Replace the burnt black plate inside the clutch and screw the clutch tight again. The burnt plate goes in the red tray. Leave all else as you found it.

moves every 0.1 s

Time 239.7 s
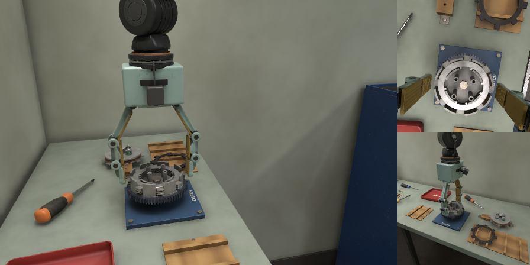C519 R478578410500600500598500522138e541399378

R500488500
R499481503
R497479507
R491485516
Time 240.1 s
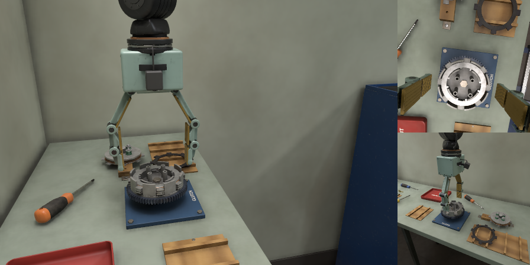C519 R477570413499600500598500522138e545395377

R485494525
R479501536
R476500544
R473500548
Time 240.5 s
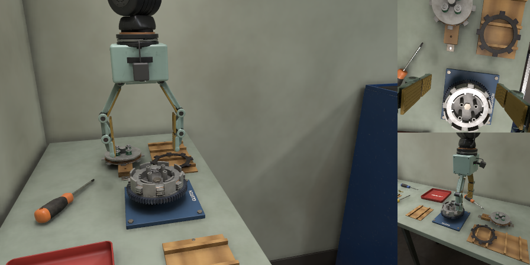C519 R468569429501600499598499522138e542402384

R472501549
R473501549
R473503549
R473508549
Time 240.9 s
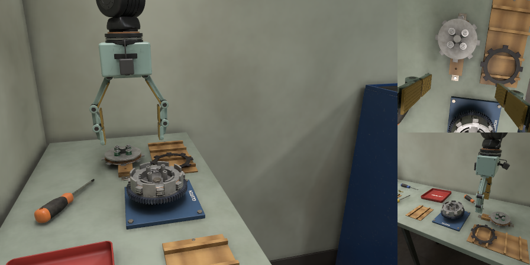C519 R457569450501600499598499522138e537415396

R473516548
R475526543
R478532538502499502500
R485528527
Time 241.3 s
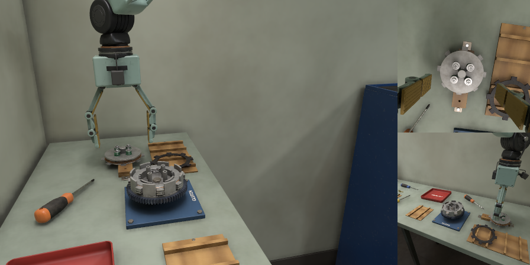C519 R447580467502600498597499523138e530436407

R490519516
R495508507
hold
hold
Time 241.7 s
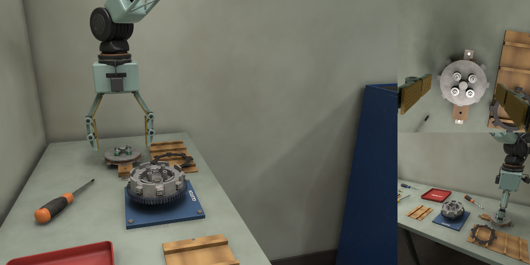C519 R445583470500600499597500523138e528442410

hold
R500501500
hold
hold
R500501500
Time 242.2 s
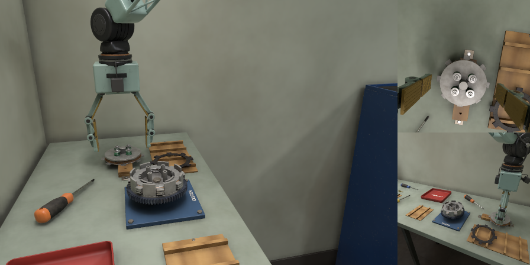C519 R445583470500600500597500523138e529441409

hold
hold
hold
R500503500
R500507500
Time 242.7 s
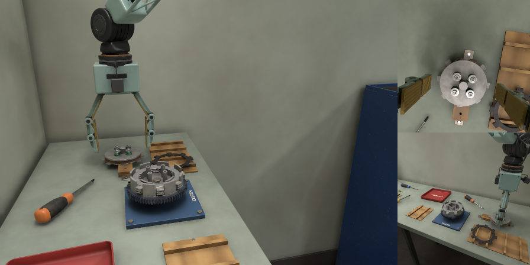C519 R445584470500600500597500523138e529441410

R499513500
R499517500
R500515500
R500509500
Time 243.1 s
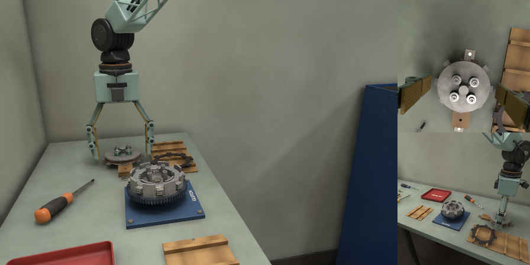C519 R445590470500600500597500523138e527445411

hold
hold
hold
hold
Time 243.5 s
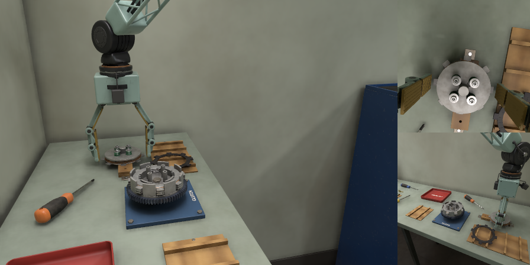C519 R445591470500600500597500523138e527445411

hold
R500500500500500500482
hold
hold
hold
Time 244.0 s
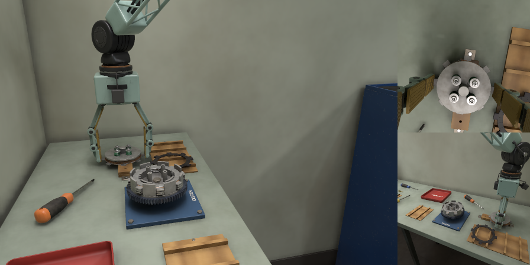C519 R445591470500600500597500523127e527445411

hold
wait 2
R500499500500500500490
R500496500
R500494500
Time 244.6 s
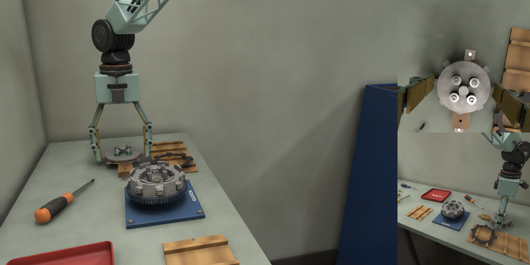C519 R445590470500600500597500523127e527445410

R500493500
R500494500
R500495500
R500495501
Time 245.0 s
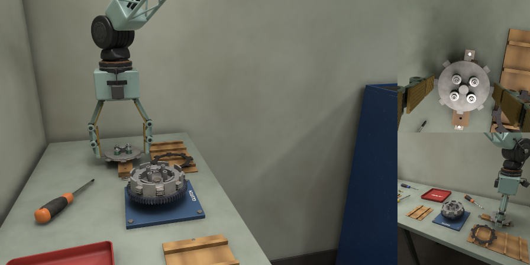C519 R445588470500600500597500523127e528444410

R500493500
R500489500
R500483499
R501477499
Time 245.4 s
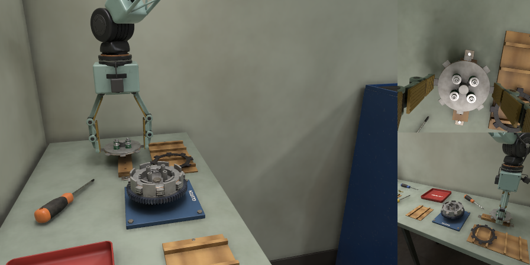C519 R445582470500600500597500523127e529441409

R503473496
R505471492
R507473487
R509477483
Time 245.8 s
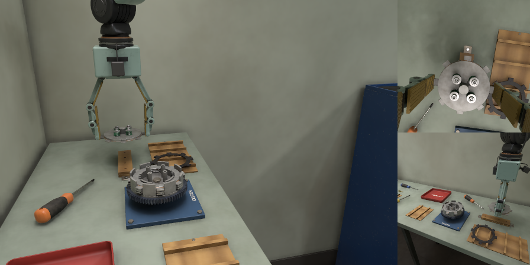C519 R448571466499600501597501523127e532431406

R512484477
R515489472
R517493469
R519496468
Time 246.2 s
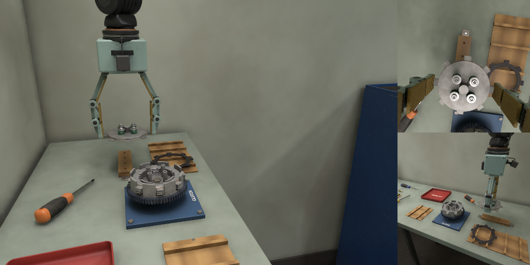C519 R454567454498600501597501523127e536418399

R519499468
R518499467
R518499467
R519499467
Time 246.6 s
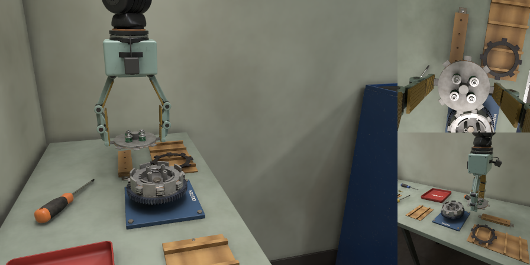C519 R462567440499600501597501523127e540408391

R519499467
R518499466
R518499467
R518499468
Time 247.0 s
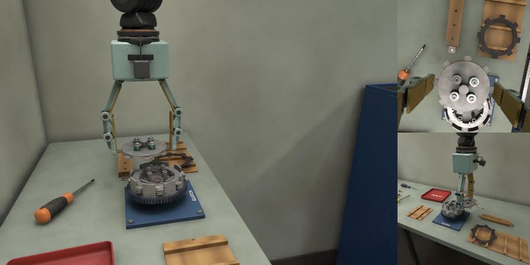C519 R470567425499600501597501523127e543400383

R517499469
R516499472
R513499477
R510499482
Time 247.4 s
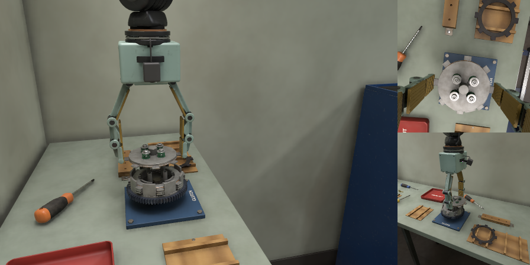C519 R476567414499600501597501523127e546394377

R507500487
R505499492
R502499496
hold
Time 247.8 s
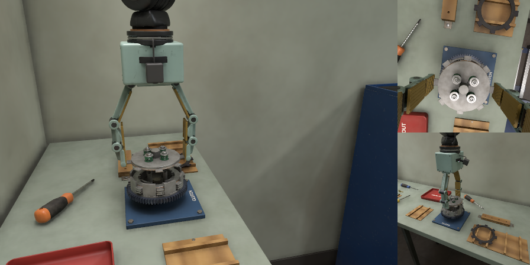C519 R478567411500600500597500523127e546393375

hold
hold
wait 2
R500498500
hold
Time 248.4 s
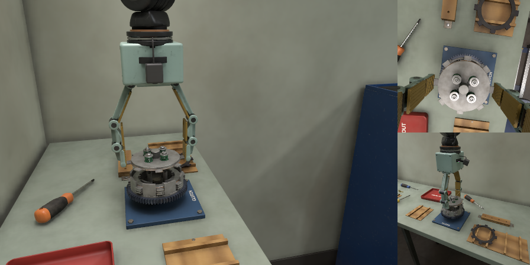C519 R478567411500600500597500523127e546393375

hold
hold
R500501500
R500504500
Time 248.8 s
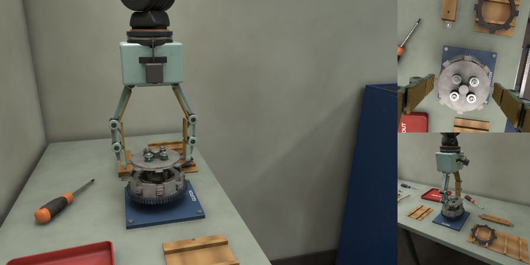C519 R478568411500600500597500523127e546393375

R500507500500501500500
R500507500
R500507500
R501506499
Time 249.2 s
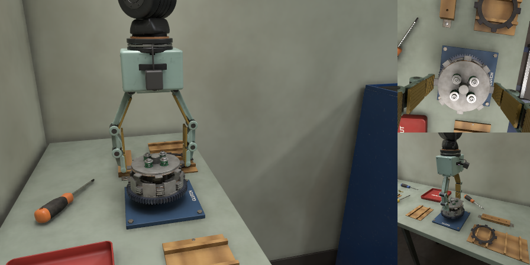C519 R478571411500600500598500522127e545395376

R501506499
R500506500
R500507500
R500506500
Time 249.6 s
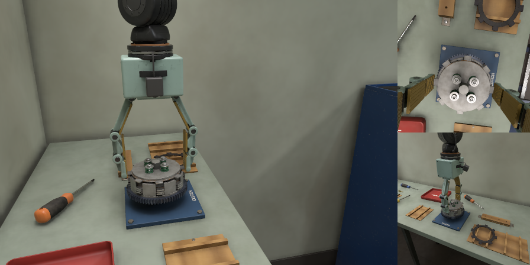C519 R478574410500600500598500522127e543396377

R500504500
R500502500
R500501500
hold
hold
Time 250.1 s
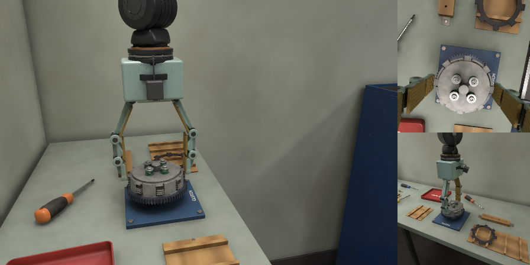C519 R478575410500600500597500522127e542397377

R500501500
R500502500
R500503500
R500502500
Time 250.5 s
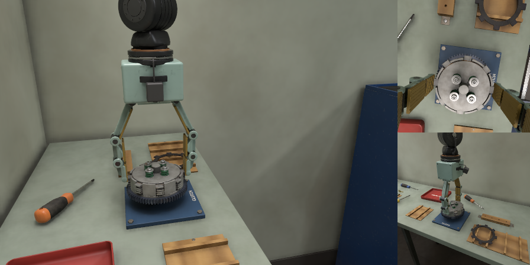C519 R478576411500600500597500522127e542398377

hold
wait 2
R500500500
R500501500500500500511
hold
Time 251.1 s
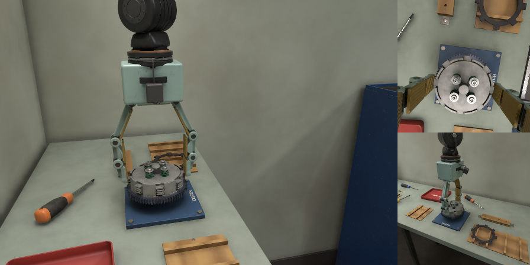C519 R478577411500600500597500522127e542398377

hold
hold
hold
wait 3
R500494500
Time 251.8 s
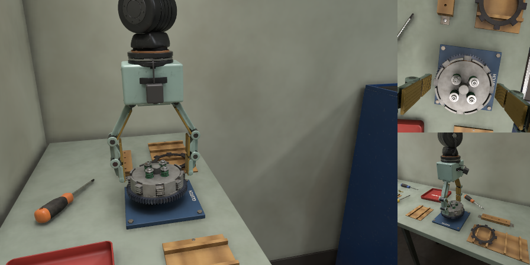C519 R478577411500600500598500522138e542398377

R500488500
R501481502
R501480507
R501485516
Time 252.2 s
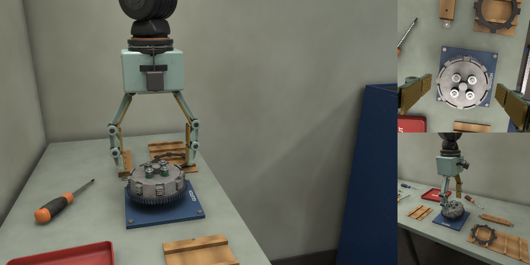C519 R478570412500600500597500522138e545394376

R502493527
R503499539
R505500548
R505501552
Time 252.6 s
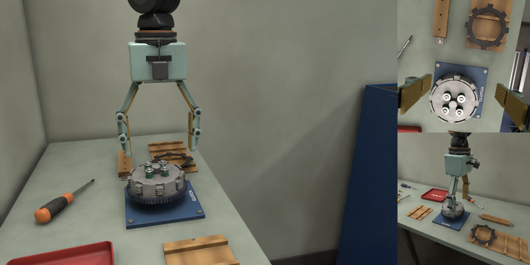C519 R480568427500600499597500522138e548397385

R505501554
R505506554
R505514553
R505523547
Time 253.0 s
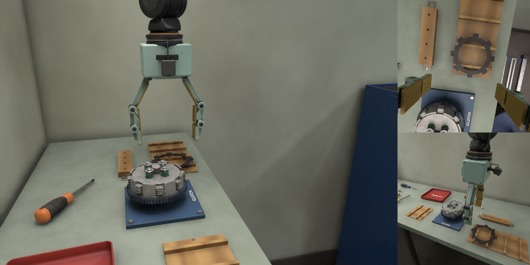C519 R482570447500600499597500522138e549404399

R504529540
R502526528
R501517517
R501507507
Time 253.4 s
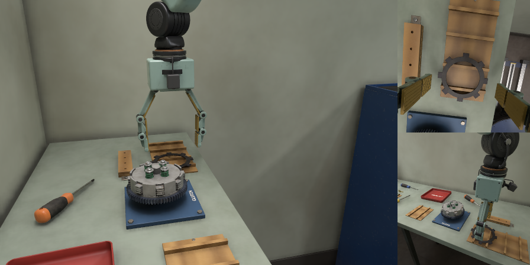C519 R484581463500600498598500522138e548414409

hold
hold
hold
R499504500
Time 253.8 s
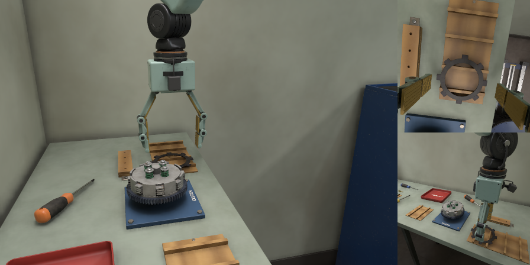C519 R484581464500600500598500522138e548414409

R498510500
R498518500
R498522500
R498519500
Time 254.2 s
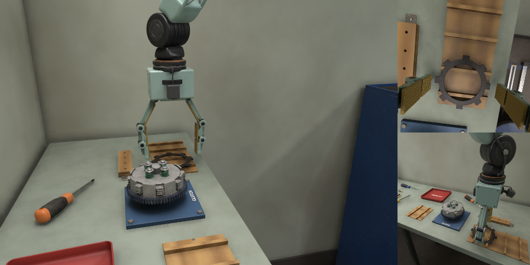C519 R483588464500600500597500522138e545419410

R498512500
R499506499
hold
hold
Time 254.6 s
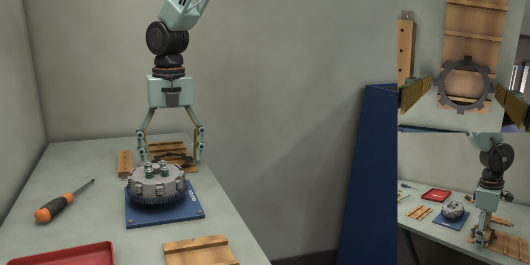C519 R482592464500600500597500522138e544421411

hold
R500500500500500500482
hold
hold
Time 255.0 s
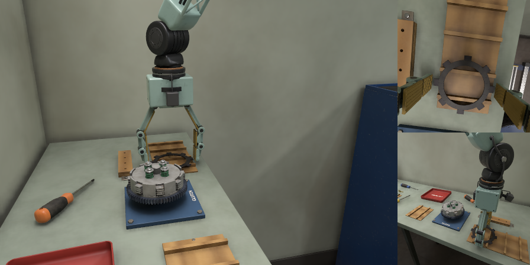C519 R482591464500600500597500522129e544421411

hold
hold
hold
R500499500
R500494500500500500490
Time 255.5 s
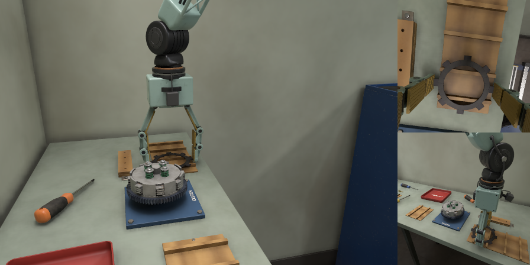C519 R482591464500600500597500522127e544421411

R500487499
R499474494500501500500
R496464486500503500500
R493456474500505500500
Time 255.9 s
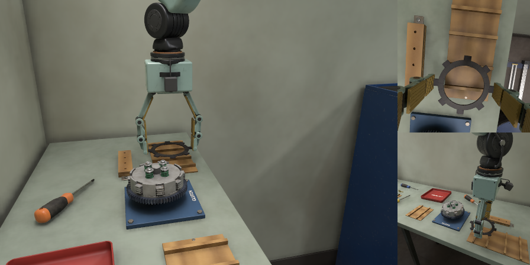C519 R481579459499600501598501519127e547413407

R490458463499507499500
R488467454499508499500
R486478450499509499500
R485490449498510499500
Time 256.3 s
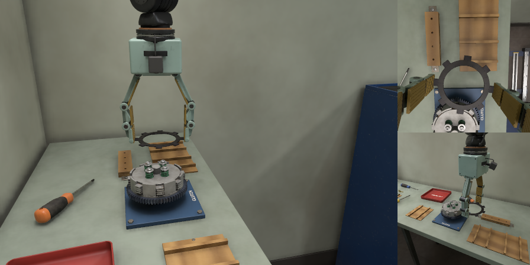C519 R477567442499600502600501508127e548401392

R485497449498510499500
R486501449498509500500
R486501448498509500500
R486500449499509500500
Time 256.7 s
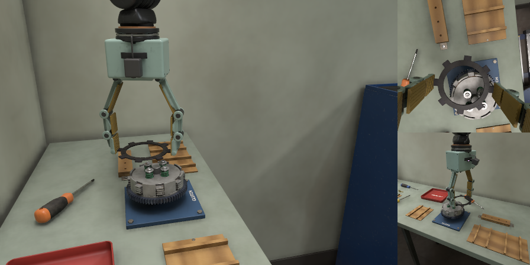C519 R470566418500600501600500491127e544397380

R486500449499510500500
R486500449499510500500
R486500449498509500500
R486500449498509500500
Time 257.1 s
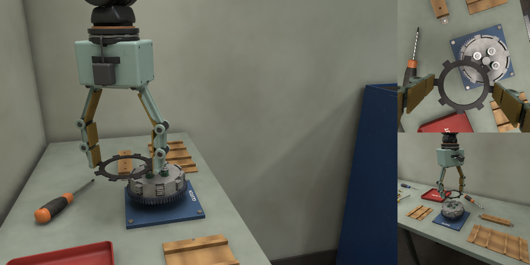C519 R463566396500600501597500477127e539396366

R486500449498510500500
R486500449498510500500
R486501449499509500500
R486501449499509501500
